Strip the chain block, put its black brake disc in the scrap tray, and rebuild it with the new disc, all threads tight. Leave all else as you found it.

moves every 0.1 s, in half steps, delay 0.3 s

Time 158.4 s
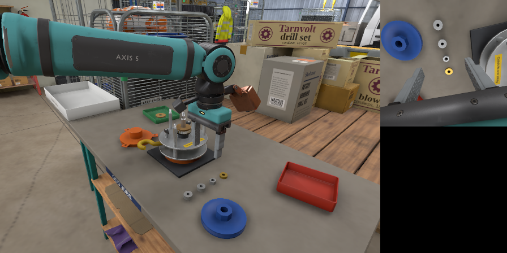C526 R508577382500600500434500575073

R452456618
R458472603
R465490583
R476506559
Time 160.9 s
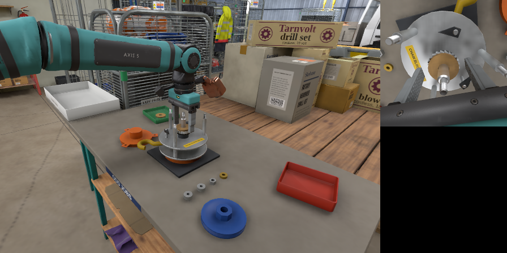C526 R493583424500600500434500575073

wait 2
R499480498
R499460498
R499442498
R499436498
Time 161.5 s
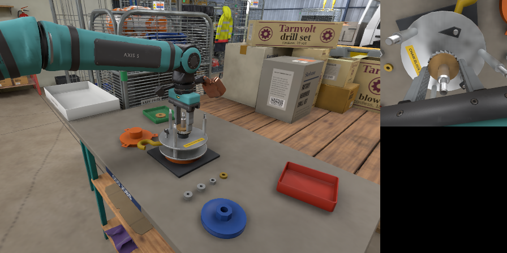C526 R493583424500600500434500575052

R499436498
R500436497
R510436497
R527440495
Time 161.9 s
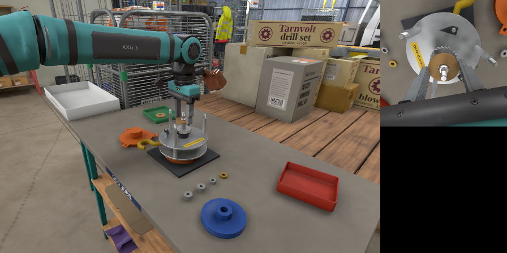C526 R493575424500600500434500575052

R557460494
R583482491
R615510488
R631530485
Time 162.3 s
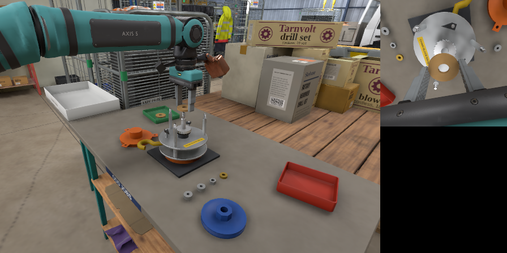C526 R495564423500600500434500575052

R635544484
R625552484
R611556486
R602562488
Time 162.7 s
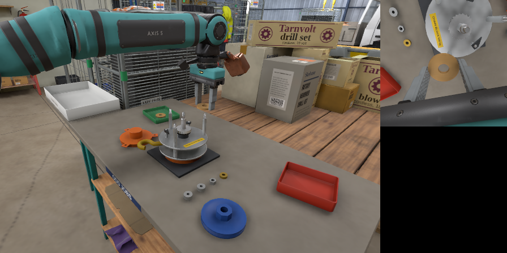C526 R514564422500600500434499575052

R588568489
R579574492
R565580493
R555586494
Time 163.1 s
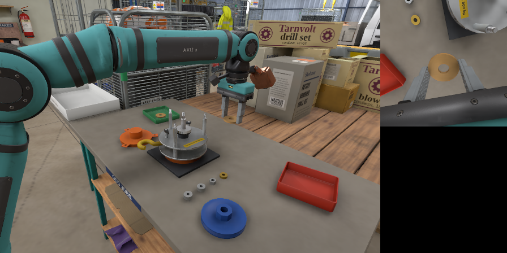C526 R535574419500600500434499575052

R540594495
R530594496
R519590497
R509578498
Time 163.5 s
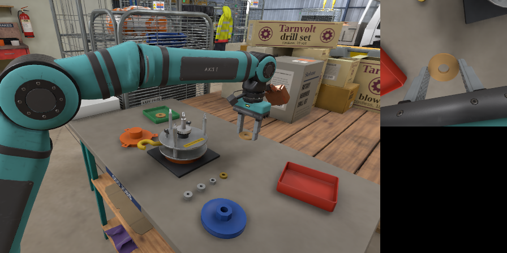C526 R549589417500600500434500575052

R500556500
R497534500
R497516500
R497504500
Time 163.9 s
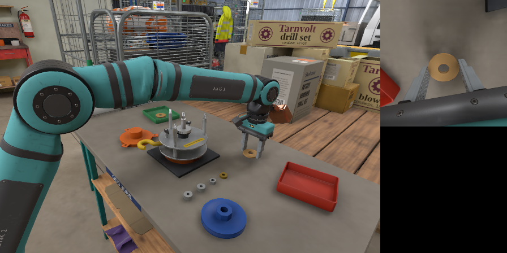C526 R554606417500600500434500575052

hold
hold
hold
hold
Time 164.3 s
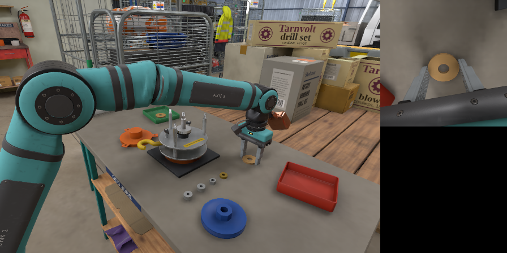C526 R553611417500600500434500575052

R497498503
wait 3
R497498500500500500521
hold
hold
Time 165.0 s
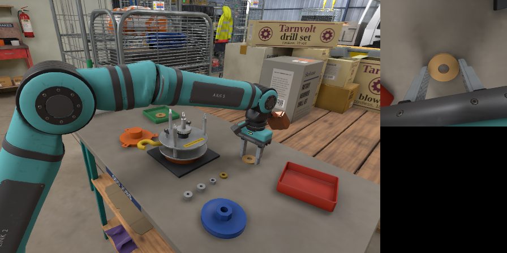C526 R553611417500600500434500575052

hold
R497492500
R497472500
R497448500
R493420501
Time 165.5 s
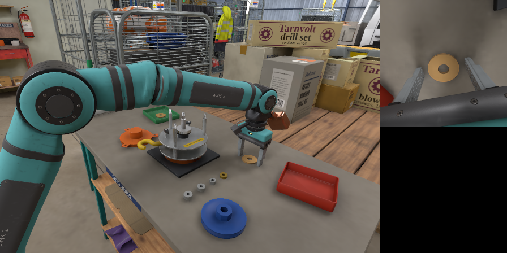C526 R553612417500600500434500575073

R486406502500500500504
R478400502
R470404502
R463412502
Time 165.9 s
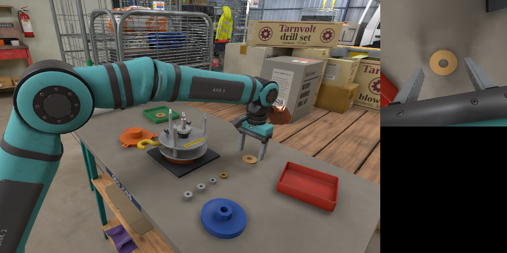C526 R553604417500600500434500575073

R456418503
R447424505
R440428506
R431436508
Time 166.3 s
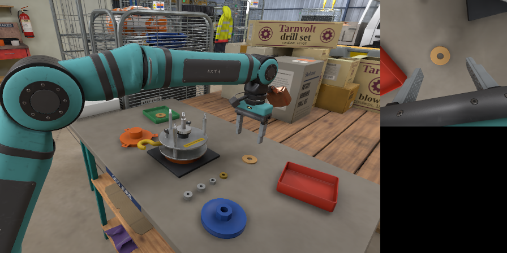C526 R549587418500600500434500575077

R425442507
R418448508
R411452509
R401460510
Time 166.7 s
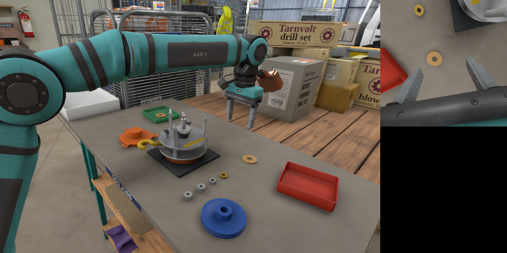C526 R538574419500600500434500575077

R394464510
R382470512
R377478512
R382492512
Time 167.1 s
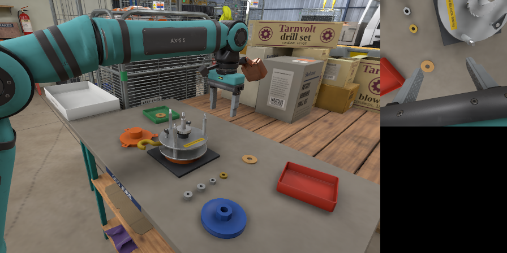C526 R523566421500600500434500575077

R400506508
R433522507
R463528502
R486522502
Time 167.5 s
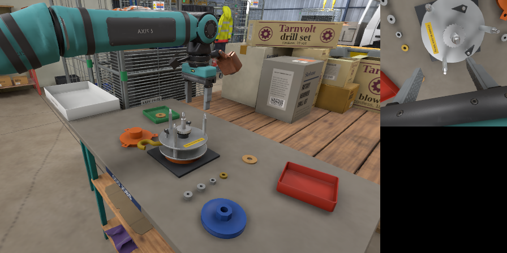C526 R501562423500600500434500575077

R496510498
hold
hold
hold
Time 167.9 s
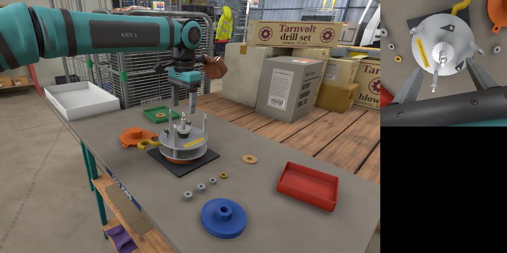C526 R493567424500600500434500575077

hold
hold
hold
R500498497
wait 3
R499522498
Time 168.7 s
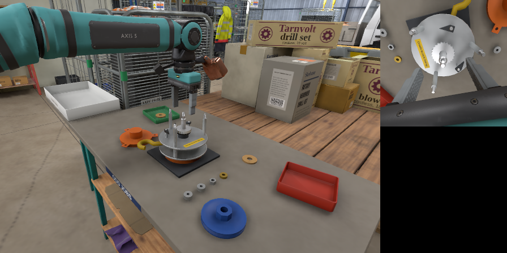C526 R493567424500600500434500575077

R499548498
R499576498
R497582500
R497570500
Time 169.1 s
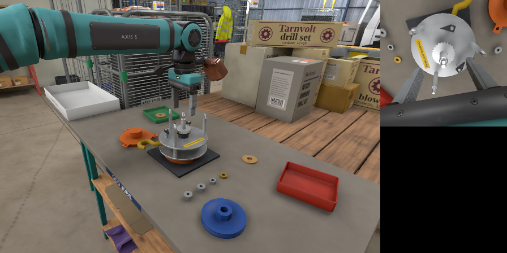C526 R493569424500600500434500575077

R499548498
R499522498
R499508498
hold
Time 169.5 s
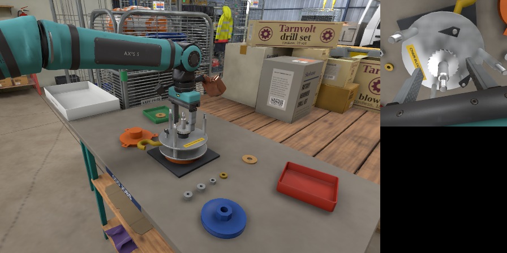C526 R493583424500600500434500575077

hold
R499498498500500500473
hold
hold
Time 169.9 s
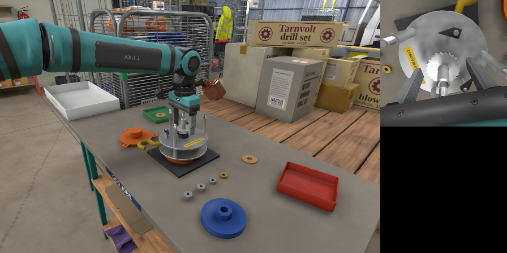C526 R493585424500600500434500575077

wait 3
R499476498
R499454498
R499434498
R499426498
